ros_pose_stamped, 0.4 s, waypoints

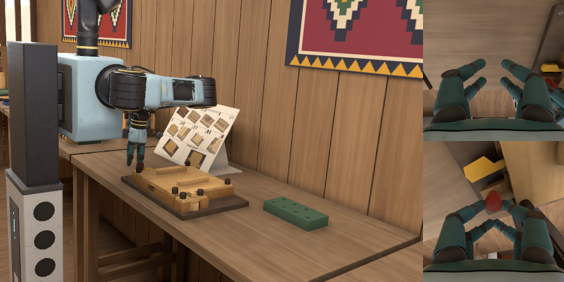R 274 123 873, -8 5 -100, -38 -92 -1, 21, tips 18 -18 131, 19 19 130, -19 5 127, -19 -6 127. L 381 299 934, 0 0 -100, 0 -100 0, 25, tips 18 20 131, 19 -21 131, -19 -21 131, -19 21 131. Base. Camera -429 -1260 1313, 59 78 -22, 80 -59 6
right_pose: {position: {x: 0.2739, y: 0.1229, z: 0.8729}, orientation: {x: -0.980, y: 0.194, z: 0.044, w: 0.016}}
right_gripper: {position: 0.0206}
right_thumb: {thumb_x: 0.0185, thumb_y: -0.0182, thumb_z: 0.1313}
right_index: {index_x: 0.0186, index_y: 0.0185, index_z: 0.1303}
right_middle: {middle_x: -0.0186, middle_y: 0.0054, middle_z: 0.1269}
right_ring: {ring_x: -0.0186, ring_y: -0.0060, ring_z: 0.1268}
left_pose: {position: {x: 0.3810, y: 0.2993, z: 0.9340}, orientation: {x: -1.000, y: 0.001, z: 0.000, w: 0.000}}
left_gripper: {position: 0.0248}
left_thumb: {thumb_x: 0.0185, thumb_y: 0.0204, thumb_z: 0.1308}
left_index: {index_x: 0.0186, index_y: -0.0206, index_z: 0.1310}
left_middle: {middle_x: -0.0186, middle_y: -0.0210, middle_z: 0.1306}
left_ring: {ring_x: -0.0186, ring_y: 0.0210, ring_z: 0.1314}
base: {forward: 0.0000, left: 0.0000, turn_left: 0.000}

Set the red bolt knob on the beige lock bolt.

right_pose: {position: {x: 0.2749, y: 0.1227, z: 0.8669}, orientation: {x: -0.980, y: 0.194, z: 0.045, w: 0.016}}
right_gripper: {position: 0.0040}
right_thumb: {thumb_x: 0.0183, thumb_y: 0.0096, thumb_z: 0.1170}
right_index: {index_x: 0.0186, index_y: -0.0211, index_z: 0.1049}
right_middle: {middle_x: -0.0186, middle_y: -0.0188, middle_z: 0.1088}
right_ring: {ring_x: -0.0186, ring_y: 0.0183, ring_z: 0.1096}
left_pose: {position: {x: 0.3811, y: 0.2995, z: 0.9338}, orientation: {x: -1.000, y: 0.001, z: 0.000, w: 0.000}}
left_thumb: {thumb_x: 0.0185, thumb_y: 0.0206, thumb_z: 0.1309}
left_index: {index_x: 0.0186, index_y: -0.0205, index_z: 0.1310}
left_middle: {middle_x: -0.0186, middle_y: -0.0205, middle_z: 0.1306}
left_ring: {ring_x: -0.0186, ring_y: 0.0210, ring_z: 0.1315}
